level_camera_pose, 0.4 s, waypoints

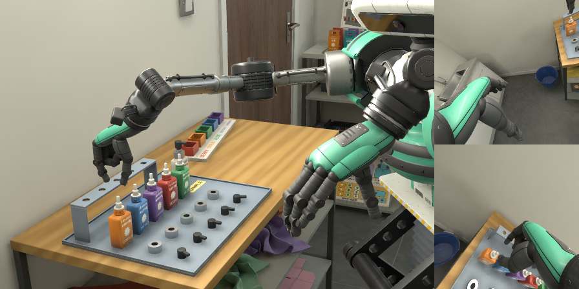R -227 471 1103, 0 100 0, -90 0 43, 15, tips 15 26 124, 15 68 126, 7 43 73, -10 39 65, -22 39 59. L 144 362 697, 0 100 0, 99 0 16, 96, tips 15 12 123, 21 -106 124, 4 -106 125, -13 -107 122, -28 -104 102. Base. Camera 636, -1 34 94, 100 3 0
R443618526500600500410500543015t500500500i500500500m500500500r500500500l500500500 L536591424500600500599500516096t500500500i500500500m500500500r500500500l500500500 B500500500

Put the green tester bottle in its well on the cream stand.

Rt500501500i500499500m500501501r500501500 L536590424 B472453499
